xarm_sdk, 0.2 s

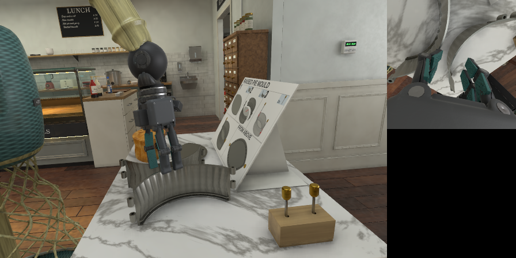R 628 -506 105, 5 -15 -99, 35 -92 16, 57. Camera 585 -1006 316, 22 94 -26, 97 -24 -6
arm.set_servo_cartesian([627.5, -506.5, 104.5, 170.8, 0.3, 20.9])
arm.set_gripper_position(433)

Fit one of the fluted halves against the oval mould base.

arm.set_servo_cartesian([626.1, -509.8, 83.0, 170.7, 0.3, 21.0])
arm.set_gripper_position(327)
